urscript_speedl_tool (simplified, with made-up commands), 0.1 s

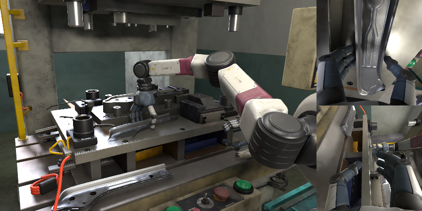R 279 374 907, -100 0 7, 0 -100 0, 35, tips 0 -27 145, 23 26 146, 0 26 146, -23 26 146. L -53 362 998, 0 100 0, 69 0 -72, 74, tips 0 47 145, 23 -45 147, 0 -45 147, -23 -45 147. Camera 380, 0 27 96, 100 -1 0

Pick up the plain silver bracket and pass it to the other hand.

right: speedl(in_tool([-0.001, 0.000, 0.014, 0.00, 0.00, 0.00]), a=5)
right: rq_move(183)
right: set_thumb([0.000, 0.000, 0.000])
right: set_index([0.000, 0.000, 0.000])
right: set_middle([0.000, 0.000, 0.000])
right: set_ring([0.000, 0.000, 0.000])
left: speedl(in_tool([0.000, 0.001, -0.003, 0.00, 0.00, 0.00]), a=5)
left: rq_move(150)
left: set_thumb([0.000, -0.021, 0.000])
left: set_index([0.000, 0.020, 0.000])
left: set_middle([0.000, 0.022, 0.000])
left: set_ring([0.000, 0.022, 0.000])
